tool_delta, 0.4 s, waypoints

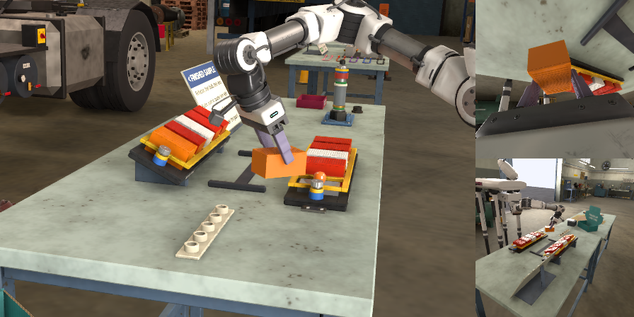R 96 317 1271, 43 87 23, -47 0 88, 57. Base. Camera 427, 1 25 97, 100 -4 0

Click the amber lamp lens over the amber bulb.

R441502527525499546490 B500500500
